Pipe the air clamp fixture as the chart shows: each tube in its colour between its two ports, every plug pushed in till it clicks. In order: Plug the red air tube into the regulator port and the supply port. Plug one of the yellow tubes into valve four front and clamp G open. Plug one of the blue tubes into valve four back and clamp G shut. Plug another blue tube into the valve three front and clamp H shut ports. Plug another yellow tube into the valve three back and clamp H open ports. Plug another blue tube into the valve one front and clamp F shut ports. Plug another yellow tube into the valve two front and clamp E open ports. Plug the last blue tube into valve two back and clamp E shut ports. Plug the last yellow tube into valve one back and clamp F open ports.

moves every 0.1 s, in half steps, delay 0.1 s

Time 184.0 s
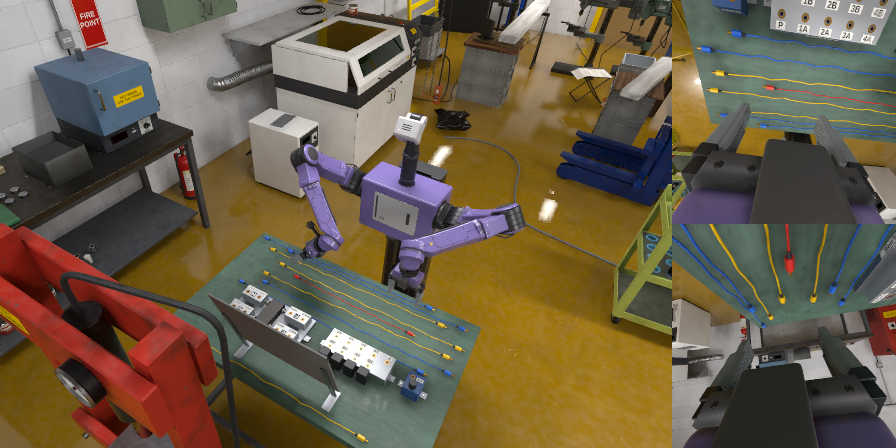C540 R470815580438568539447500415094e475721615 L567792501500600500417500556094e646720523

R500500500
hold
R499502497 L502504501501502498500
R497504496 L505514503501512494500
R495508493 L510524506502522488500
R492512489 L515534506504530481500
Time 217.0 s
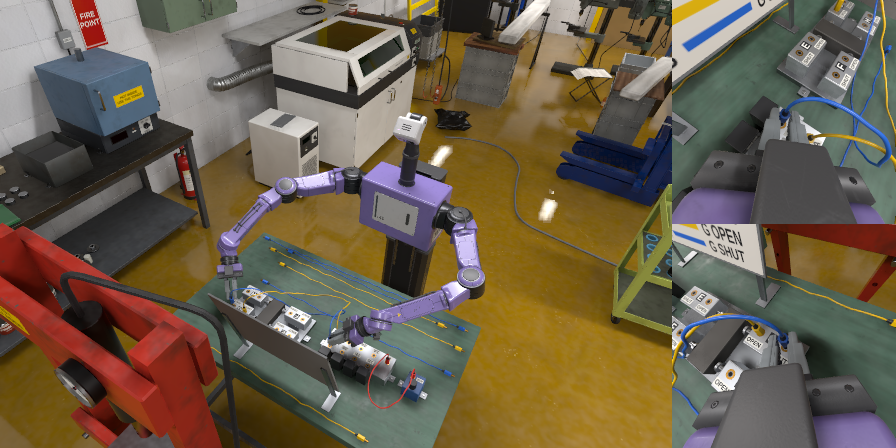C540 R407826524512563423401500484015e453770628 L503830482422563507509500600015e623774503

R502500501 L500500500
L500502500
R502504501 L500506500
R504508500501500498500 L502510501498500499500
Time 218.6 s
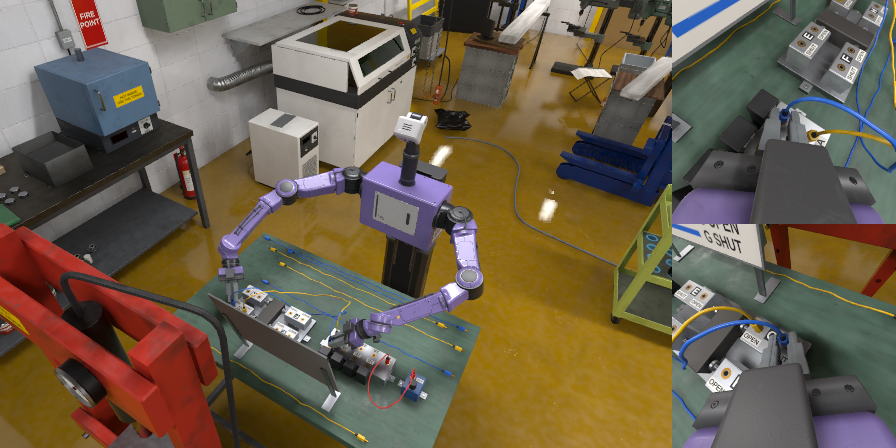C540 R408830524512563423401500484015e454772627 L503835482423563506508500600015e622776503

R501530498 L498530499
R501532498 L498534499
R501532498
hold
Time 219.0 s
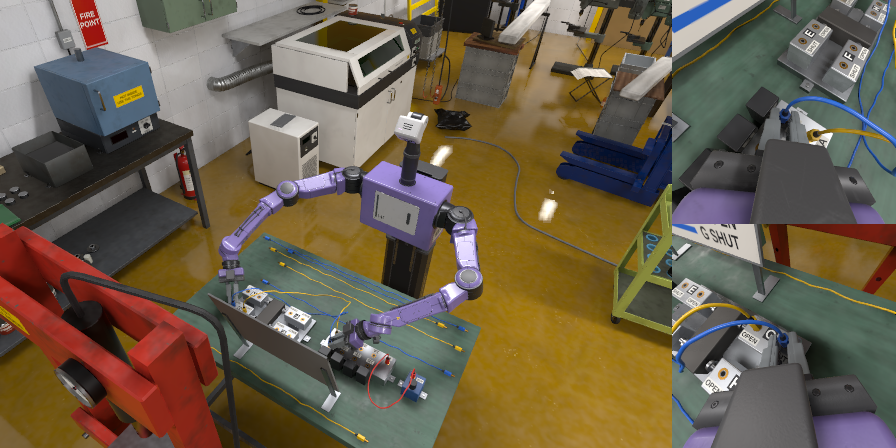C540 R408832524512563423401500485015e454773625 L503836482422563506508501600015e621777504

hold
R501518498504498500500 L498518499500502496500
R501510498502498501500 L498512499501502498500
R501506498 L498506499
R501502498500498500510 L498502499501500498510
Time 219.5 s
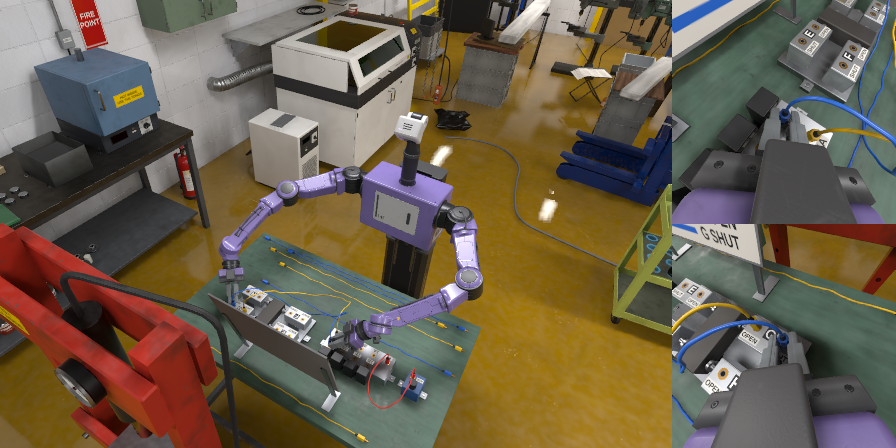C540 R408832524512563423401500485015e454773626 L503836482422562506508501600015e622777504

R501502498500498500508 L498502499498500499508
hold
hold
R499498502 L501498498
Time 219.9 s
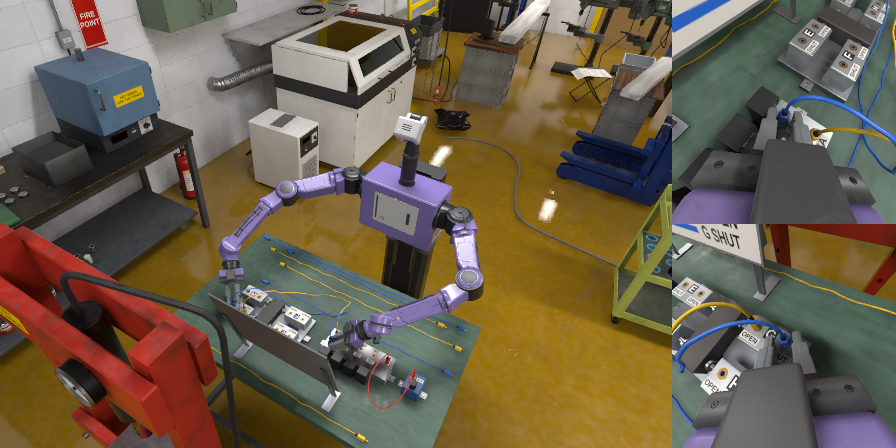C540 R408832524512563423401500484025e454773627 L503836482422563506508501600022e622777503

R498490512 L520482497501500498500
R495480525 L544460495500500496500
R496472537503500502500 L560442495495504484500e544450495
R498468540508496507500 L562434496491506472500
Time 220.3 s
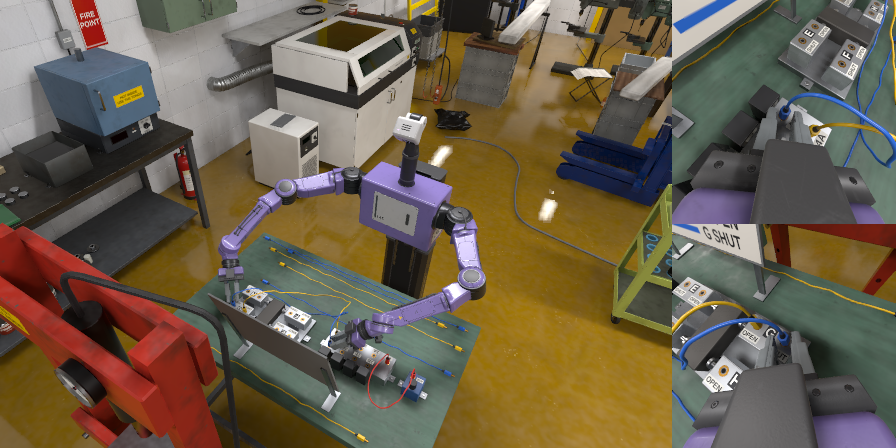C540 R407831526512563423401500484023e453771629 L506833482423564506508501600023e626774503

R500472541518492512500e494468531 L553432495490506465500
R501478539529488518500e497462521 L545434493488506464500e506454501
R506480538534486521500 L547440490489506462500e502436505
R514480537536486522500 L558446486488508464500
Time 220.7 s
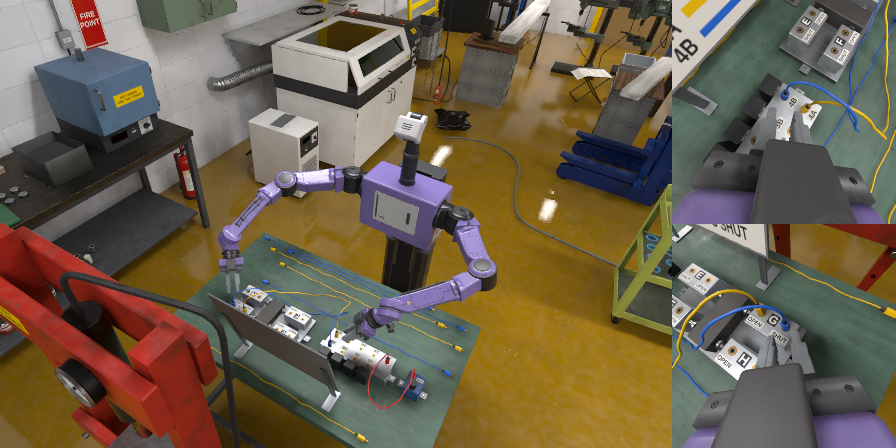C540 R407825533511571430402495480023e452765635 L516821481436577504512505599023e630763503

R521482537536486522500 L573458484489508462500
R523484536535486524500 L582472484489508462500
R528490536535486524500 L588484482489506462500
R529496534537486523503 L589492481488506464503
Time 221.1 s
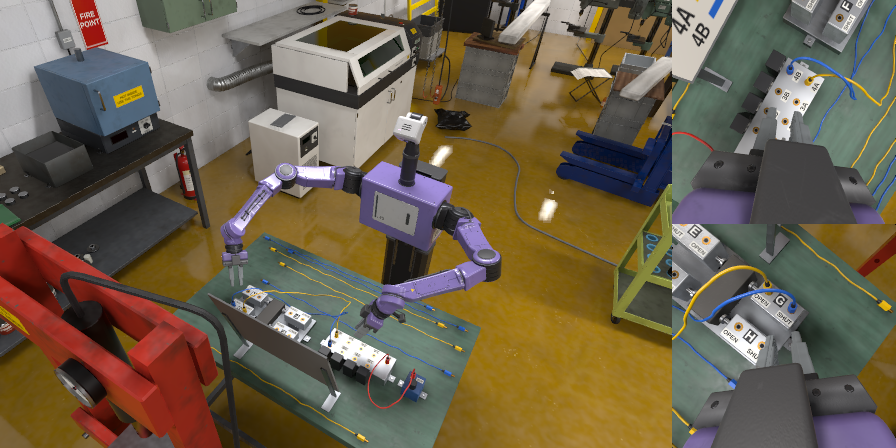C540 R410822540505585448406486469023e452757637 L529813478456590501518508598023e632752504

R531500535537486523500 L589498481489506462500e521482507
R532500534537486523500 L590502482489506462500e519486506
R533502535536486522500 L590504482489506462500
R532502534536486522500 L591506480489506462500
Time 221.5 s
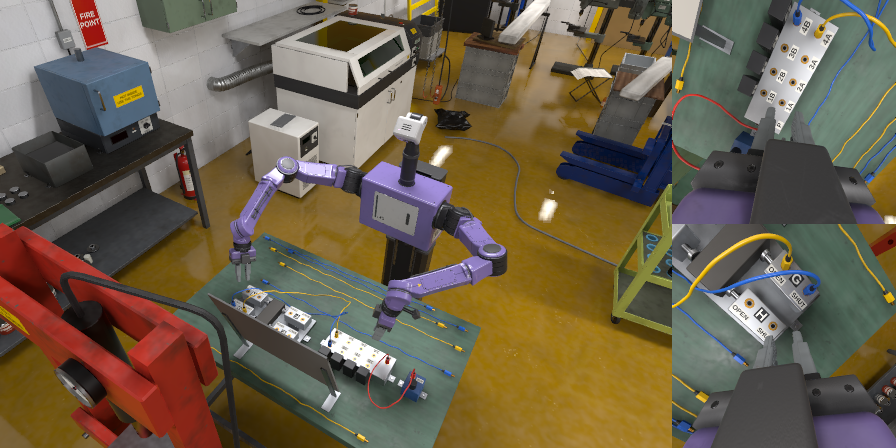C540 R416822546495595468412481457026e454749638 L545812475477597495524510596026e636748506

R532502534535484524500 L590508479489506462500
R533502532535484524500 L590508479489508462500
R533504532536486522500 L590510479488508464500
R531506531536486522500 L591510480488508464500e516494504
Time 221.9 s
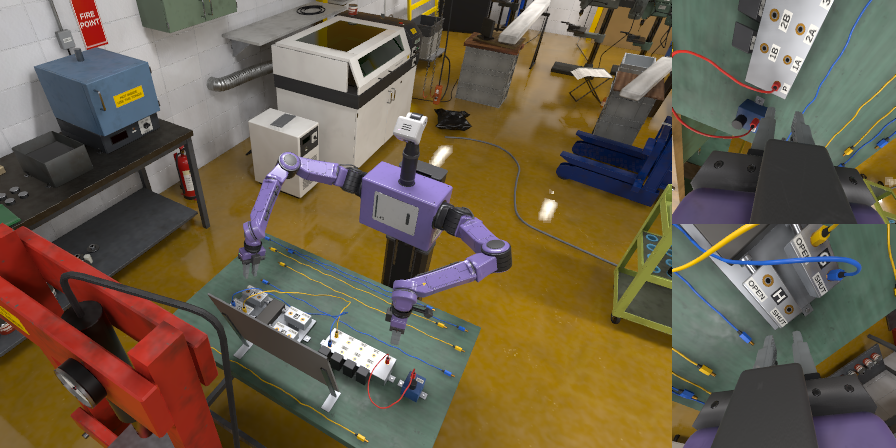C540 R421822553482598487420478445026e456743636 L561814471499599489530511595026e639745507

R531508531536486522500 L590512482488506464500e516498504
R529512530535486524500 L589514481489506462500e514500503
R527518529537486523500 L587516480489506462500
R524520527536486522500e518488451 L587518480489506462500
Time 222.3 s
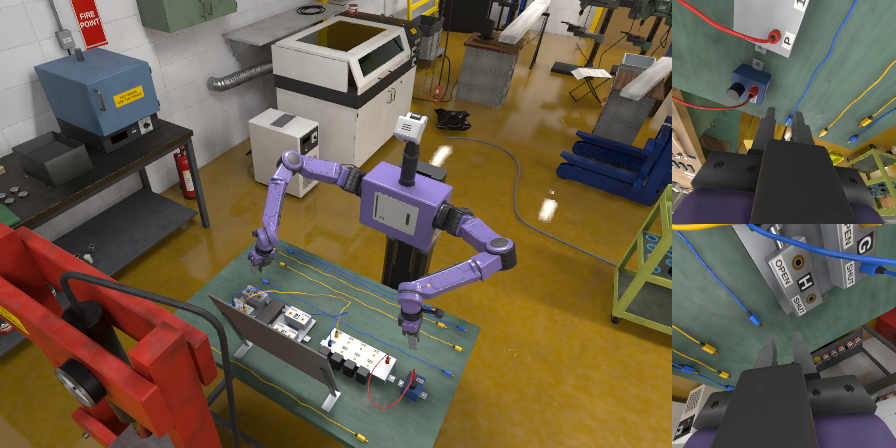C540 R427824558468595507428481433026e459738630 L577816468520596482537510592026e642744508

R521524523536486522500e519494446 L586522481489506462500
R518528521535486524500e520500443 L583528482486506463500
R515532518535486524500 L578534484486506463500
R510534515535486524500 L572540483488506464500
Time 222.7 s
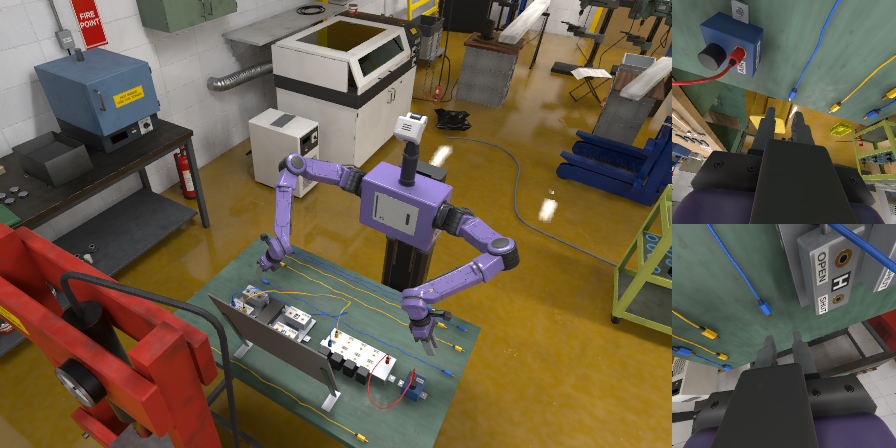C540 R431828563454585524437487423026e462736621 L593820464541588474543507590026e644745508

R507534513533486523500 L562548484490506465500
R503534511533486523500 L552556488490506465500
R502534508529488518500 L537560491489506466500e459528484
R502534505523492515500 L524560495490506469500
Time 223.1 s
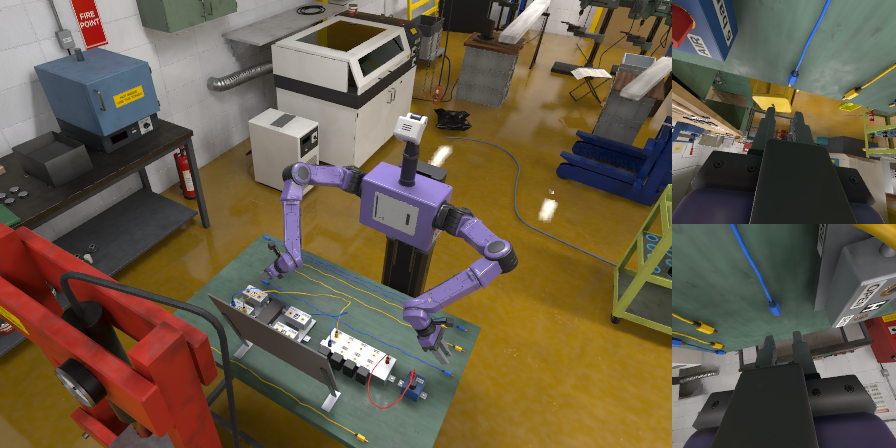C540 R432834566439571536446495416026e468738608 L605828462558574467547503588026e641747507

R501532503515494511500 L511558497492506477500
R501530503507498504500e503526483 L504554500496504486500
R501518503 L502536501
R501508503
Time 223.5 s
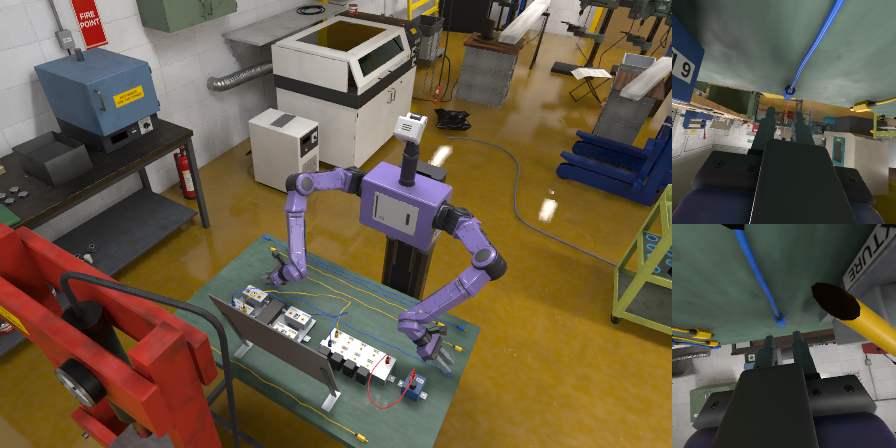C540 R433840566432561540449501414026e471744600 L608839461568562461550499587026e633752504

hold
hold
hold
R500512500499500502500 L501512498498502499500
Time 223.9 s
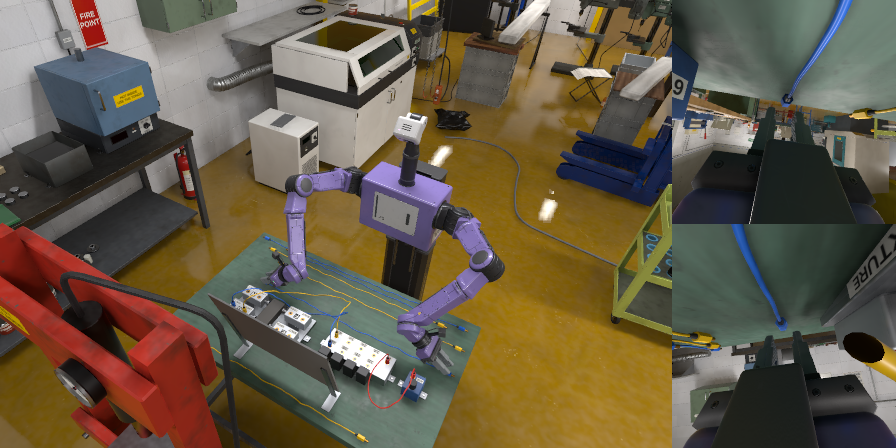C540 R433841566433562541449501414026e470745601 L608841461568562461550499586026e632754504

R500524500499502502500 L503522499
R500530500499502502500 L502528501498502499500
R498526499 L502524501
R500518500 L500516500
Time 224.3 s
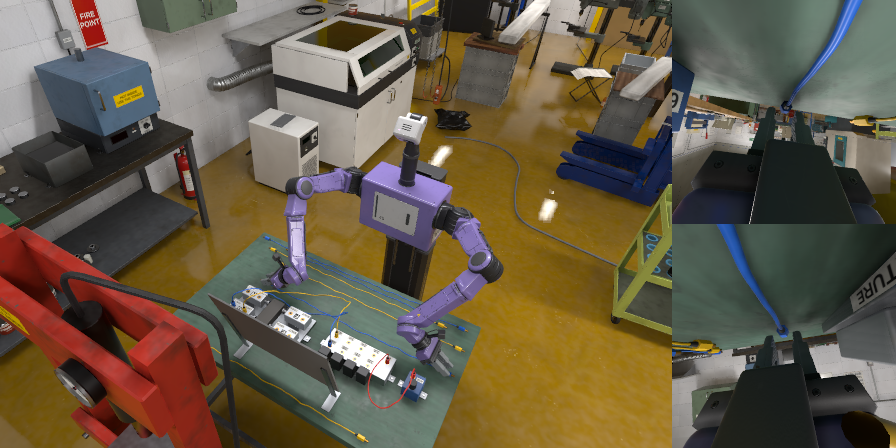C540 R433844566432561541448500414026e471747599 L609844461568561460551500586026e631755504

hold
hold
hold
R500502500498500499474 L500500500500500500475
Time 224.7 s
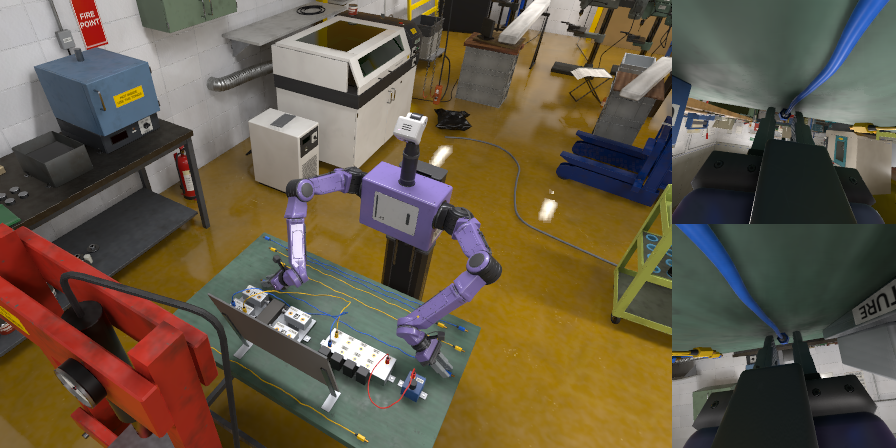C540 R432846566432561541448500414026e471749598 L609846461568561459551500586025e630756503

hold
hold
hold
hold
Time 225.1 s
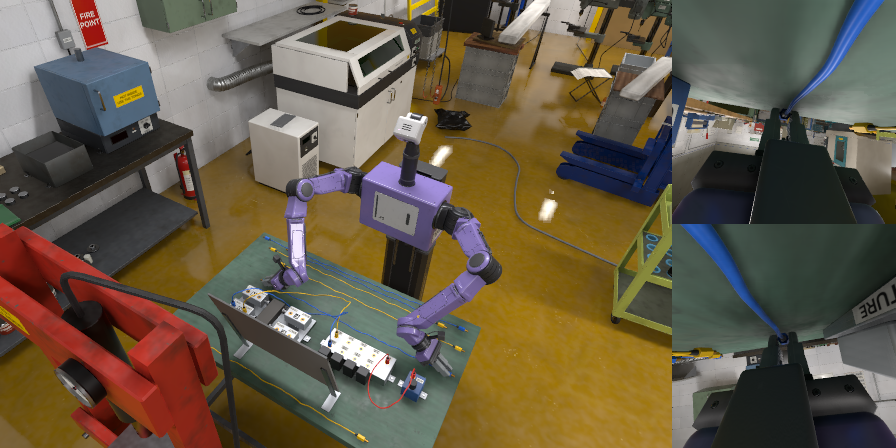C540 R433846567432562540448500414015e471748598 L609846461568561459551500586015e630756503

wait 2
R497482496496502495500 L484482505503498506500
R496460495491504491500e484470532 L467462509506496515500e519480504
R495442493482508483500e476454555 L454446513507494524500
R497438494474510476500e470454570 L451442518509492533500
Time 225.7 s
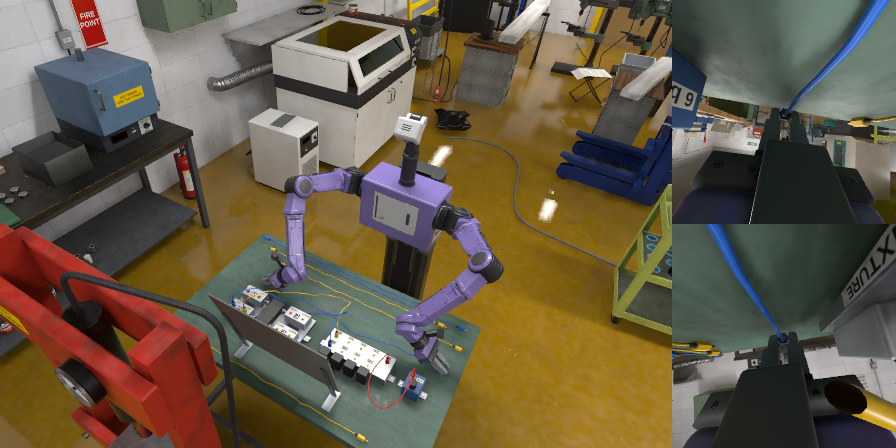C540 R432842566435565539447499415015e470746601 L605842462565566462550501587015e631754504

R499436490469512474500e471456580 L445442520511492538500
R497434489469512474500e472464583 L439444519513492539500
R498434487470512472500 L436448520514492540500
R496434486470512472500 L431450521514490540500
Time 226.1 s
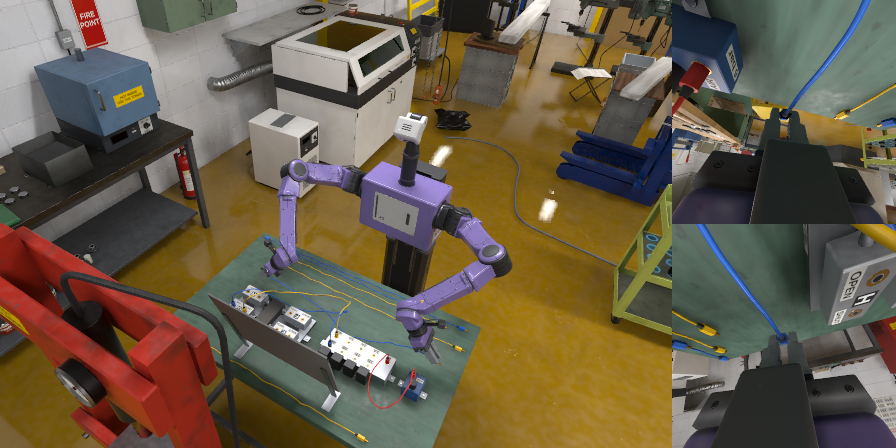C540 R432830564450581529440492420015e464738614 L595832465549582469545506589015e638750506

R496434486468512471500 L428452522513490539500
R494434485468512471500 L427454521513490539500
R493434484468512471500 L423460523514492540500
R490434481470512472500 L420464524514492540500e506502501
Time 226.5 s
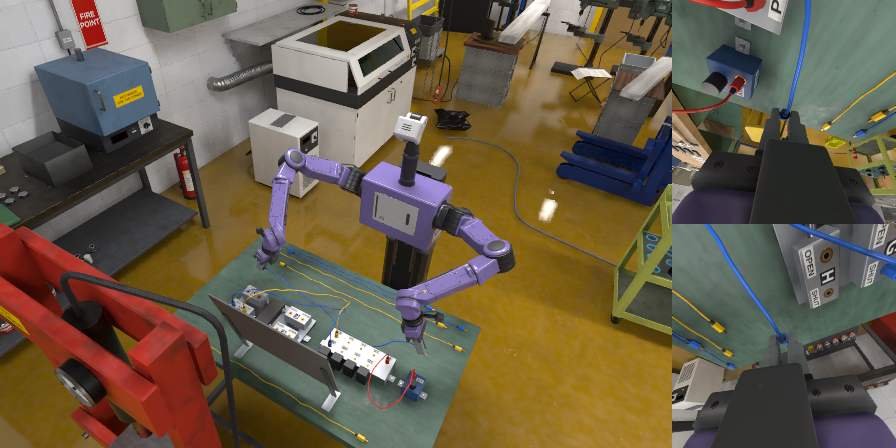C540 R431818561468594515433489427015e461734628 L581823469529594479537509592015e641746507

R488434480469512474500 L417470525513492539500e503506499
R486436476470512472500 L416474524513490539500e499508497
R481438473468512471500 L413478525514490540500
R474444469468512471500 L412484527514492540500
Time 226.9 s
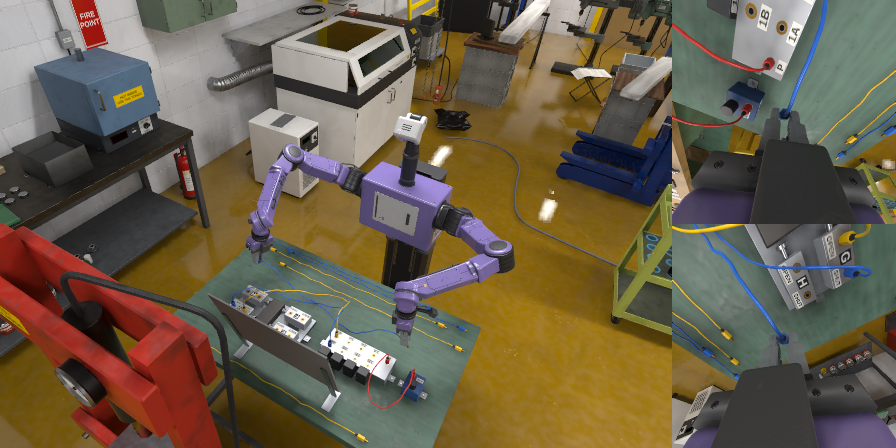C540 R429806557486599498425488435015e459735637 L566817473505599488529510595015e641746507

R464462462467512473500 L410490526512492541500
R456482455469512474500 L410496526512492541500
R456510455469512474500 L410500526513490542500e490522492
R462530458467512473500 L408502525513490542500e493530492
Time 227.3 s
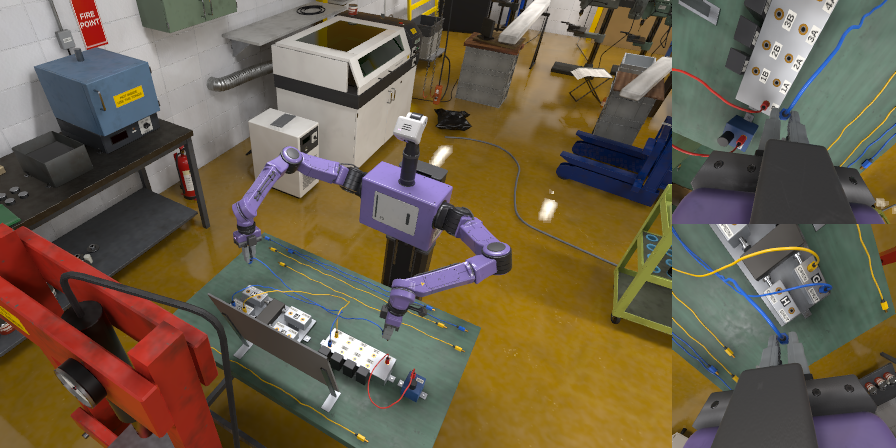C540 R422800550503598479419490443015e457738638 L550815478481598495522509597015e639748506

R474550469467514473500 L411506524514490540500
R487560479467514473500 L411508524513492539500
R498566487467512473500 L415516526512492541500
R502568492469512474500 L420526524512492541500
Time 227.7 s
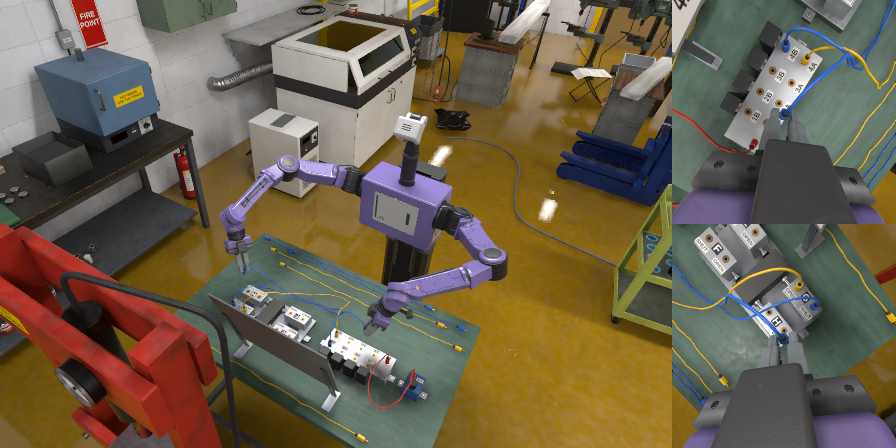C540 R418808544518589459413495451015e455747636 L533816482457590502514505599015e637753505

R503566495474510476500 L436542520512492536500
R505564496480508482500e491550516 L452552512509494530500e494552494
R504560497488504489500 L473560508505496519500
R503554499 L489560503
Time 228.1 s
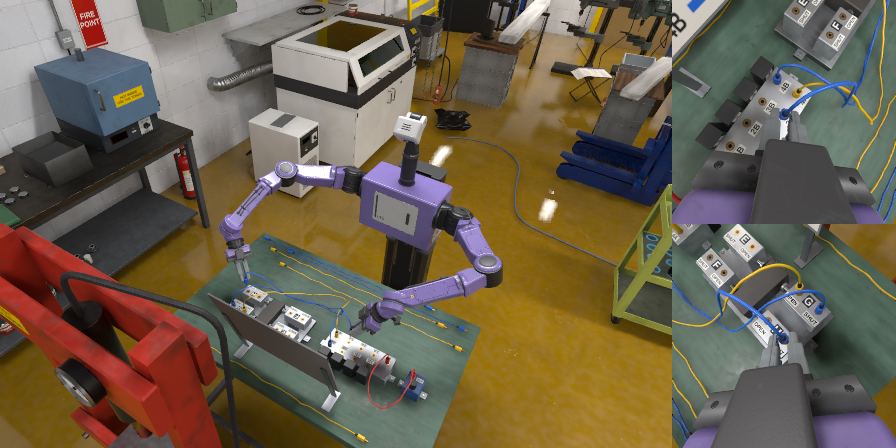C540 R418820543527579445410500457015e452756639 L521823485439579505509501600015e634760503

R502534501 L499542502
R502516501 L502522501
hold
hold
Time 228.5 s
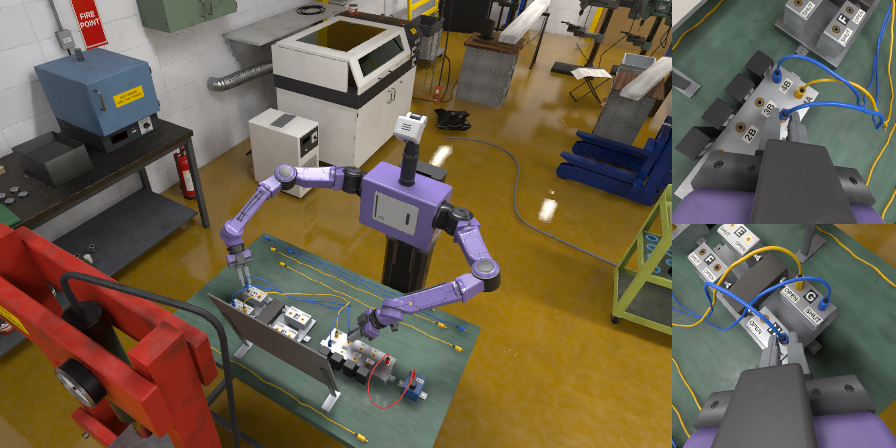C540 R418826543527578443410501457015e452760639 L521830486437578505509500600015e634764503

hold
hold
hold
L502500501
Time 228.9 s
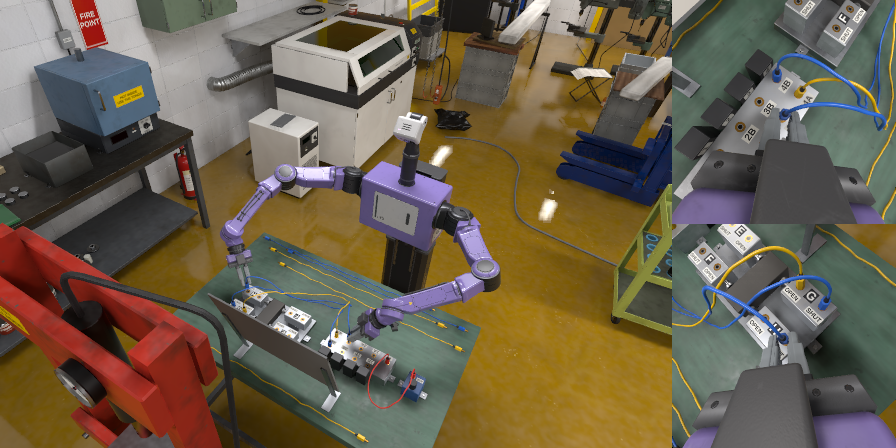C540 R418826543527578443410501457015e452760639 L521830486437578505509501600015e633764503

hold
hold
hold
hold
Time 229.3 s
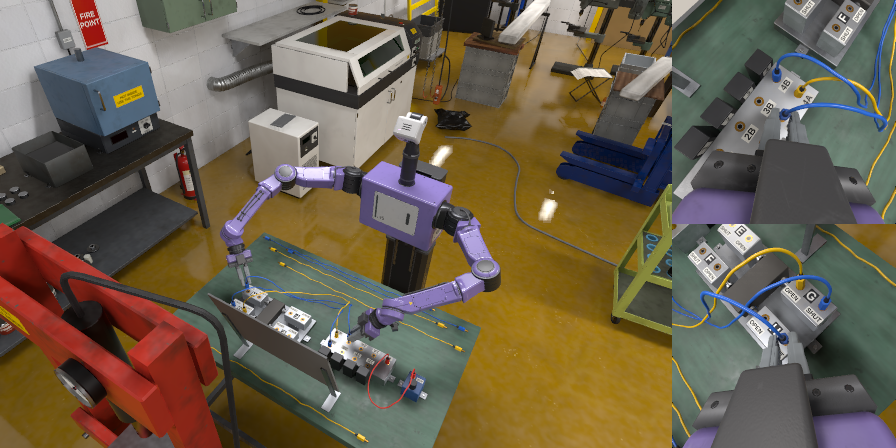C540 R418826543527578443410500457015e452760639 L521830486437578505509501600015e634764503

hold
hold
hold
hold
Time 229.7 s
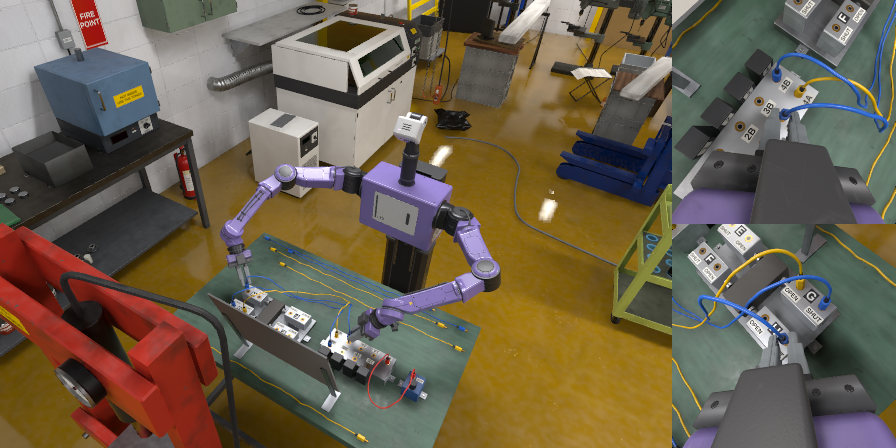C540 R418826543527578443410501457015e452760639 L521830486437578505509501600015e634764503

hold
hold
hold
hold
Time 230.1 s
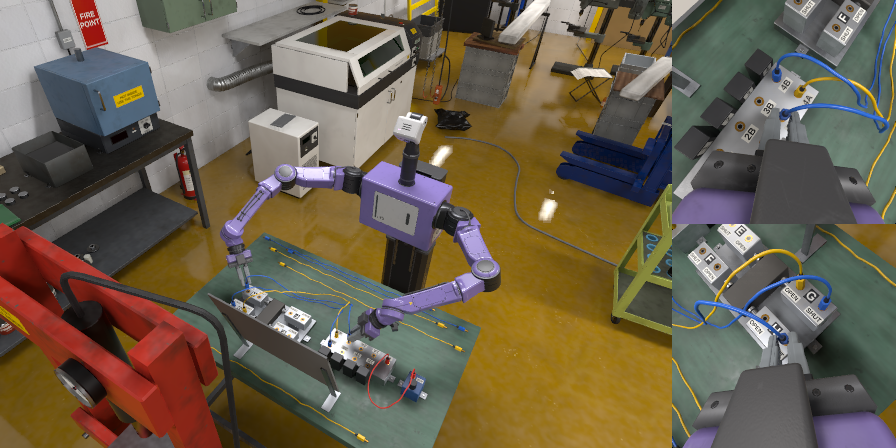C540 R418826543527578443410501457015e452760639 L521830486437578505509501600015e634764503

hold
hold
hold
hold
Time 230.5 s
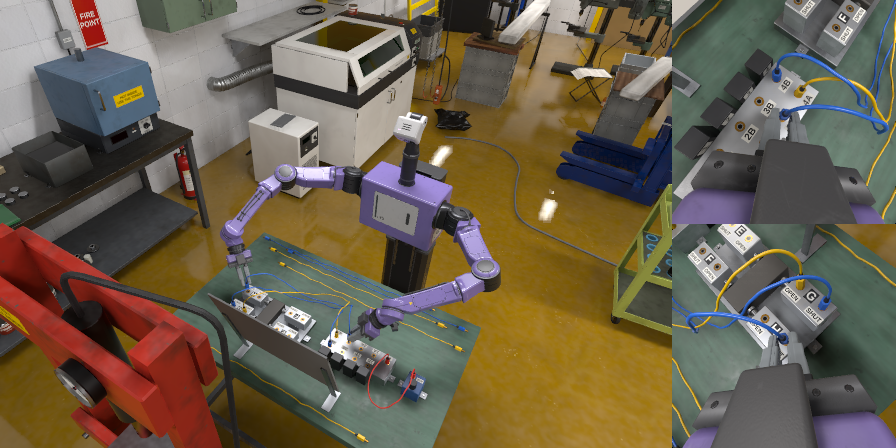C540 R418826543527578443410501457015e452760639 L521830486437578505509501600015e634764503

hold
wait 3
R500504500 L500504500
R503508499 L500510500
R503518499 L500520500
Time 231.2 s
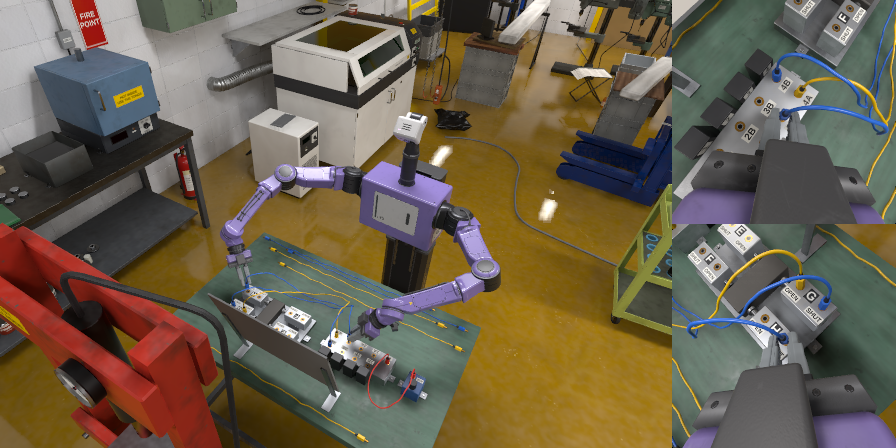C540 R418826543527578443410500457015e452760639 L521830486437578505509501600015e634764503

R503522499 L500524500
R500518500 L502518501
hold
L500506500
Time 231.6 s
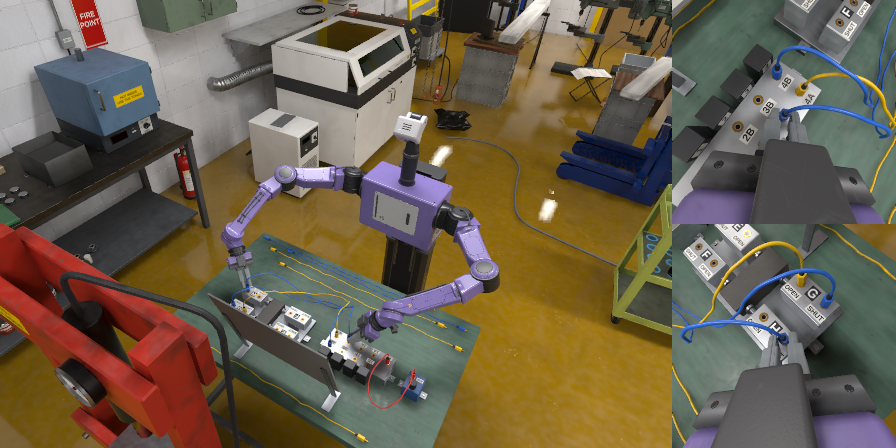C540 R419829543527578443410500457015e452762639 L521833486437578505509501600015e633766503

hold
hold
R500512500502500501500 L500512500502500497500
R500520500504500500500 L500520500
R500526500 L500528500503500495500
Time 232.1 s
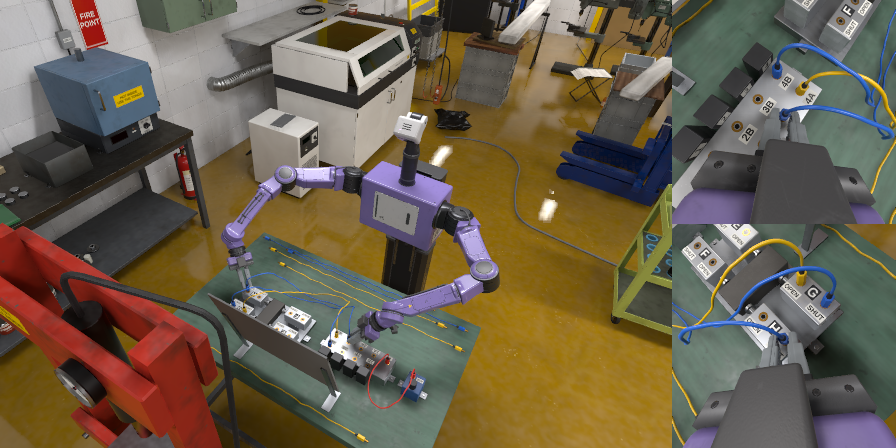C540 R419830543527578443410500457015e452762638 L521834486437578505509500600015e633766503

R500528500 L500528500
R500530500 L500530500
R500532500 L500532500
hold
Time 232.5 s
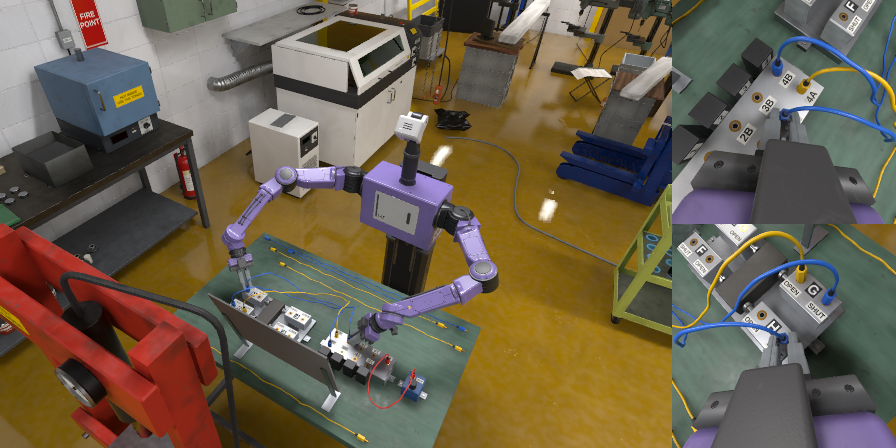C540 R419832543527577443409500458015e452763637 L521836486437578505508500600015e632767503

hold
hold
R499516497504498500500 L498516499500500496500
R499510497502498501500 L498510499499500497500
R499506497 L498506499501500498500
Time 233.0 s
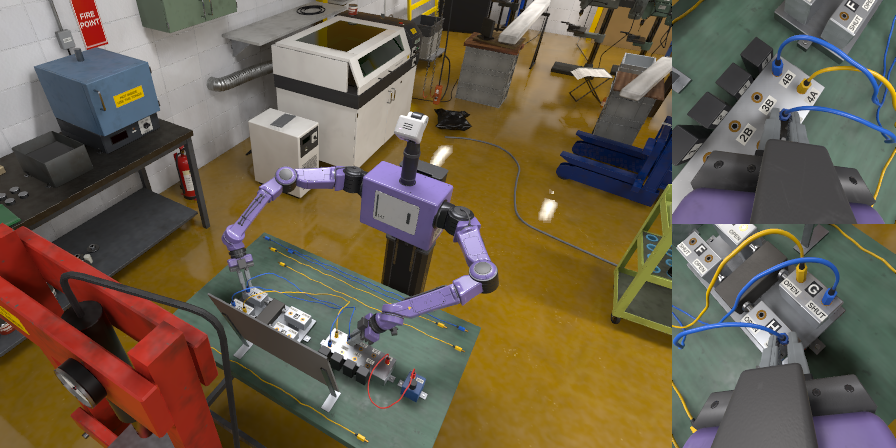C540 R419832543527577443410500457015e452763637 L521836486437577505508500600015e632767503

R499502497500500500510 L498502499500500500510
R499500497500500500508 L498502499500500500508
hold
hold
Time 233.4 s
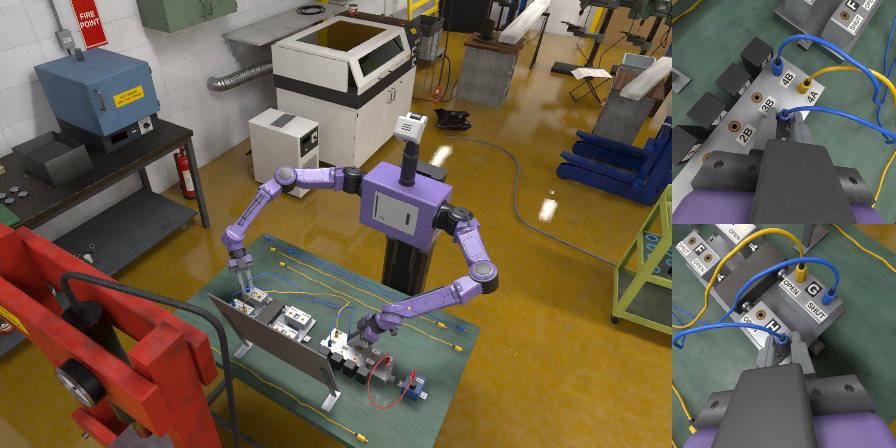C540 R419832543527577443410500457023e452763638 L521837486437577505508500600023e632767503

R500496504 L504496500e504504500
R493478517 L521476500e525496500
R486456533501500503500 L540456497498502495500
R484438541510496510500 L561446497495504484500
